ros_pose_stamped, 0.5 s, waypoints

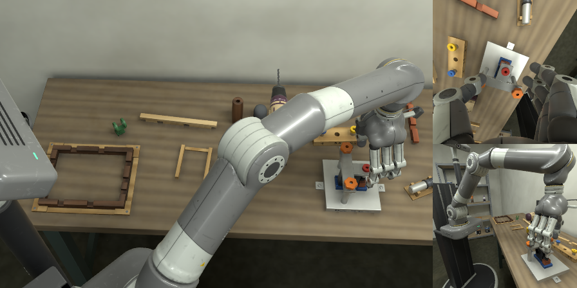R 715 -45 153, -1 -3 -100, -45 -89 3, 76, tips 0 -51 176, 30 59 181, 0 48 178, -30 67 182. Base. Camera -69 -349 1282, 38 43 -82, 74 -67 -1
pose: {position: {x: 0.7148, y: -0.0454, z: 0.1528}, orientation: {x: 0.973, y: -0.229, z: -0.001, w: 0.016}}
gripper: {position: 0.0756}
thumb: {thumb_x: 0.0000, thumb_y: -0.0507, thumb_z: 0.1759}
index: {index_x: 0.0303, index_y: 0.0591, index_z: 0.1810}
middle: {middle_x: 0.0000, middle_y: 0.0482, middle_z: 0.1784}
ring: {ring_x: -0.0303, ring_y: 0.0668, ring_z: 0.1823}
base: {forward: 0.0000, left: 0.0000, turn_left: 0.000}

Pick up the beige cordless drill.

pose: {position: {x: 0.7125, y: -0.0031, z: 0.1828}, orientation: {x: 0.989, y: 0.144, z: -0.010, w: 0.013}}
gripper: {position: 0.0758}
thumb: {thumb_x: 0.0000, thumb_y: -0.0510, thumb_z: 0.1758}
index: {index_x: 0.0303, index_y: 0.0508, index_z: 0.1793}
middle: {middle_x: 0.0000, middle_y: 0.0485, middle_z: 0.1785}
ring: {ring_x: -0.0303, ring_y: 0.0583, ring_z: 0.1808}
base: {forward: -0.0001, left: 0.0000, turn_left: -0.001}
